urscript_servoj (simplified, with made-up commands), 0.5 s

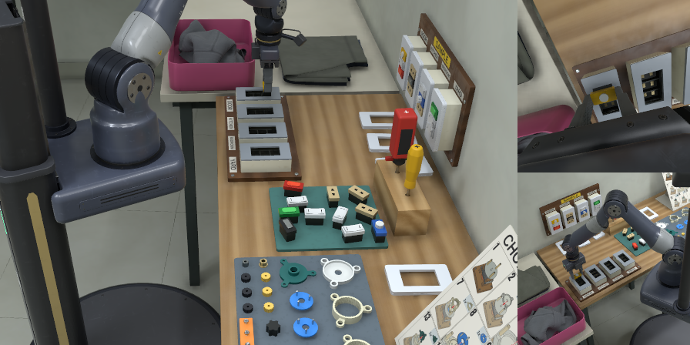R joints -24 50 79 0 51 48, 518 200 80, -1 0 -100, -41 -91 1, 43. Torso joints 532. Base. Camera -271 -1237 943, 38 72 -58, 89 -46 2
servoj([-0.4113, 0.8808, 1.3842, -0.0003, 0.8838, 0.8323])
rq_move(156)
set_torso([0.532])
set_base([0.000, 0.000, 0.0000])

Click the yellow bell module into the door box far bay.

servoj([-0.4103, 0.9273, 1.3858, 0.0013, 0.8375, 0.8304])
rq_move(179)
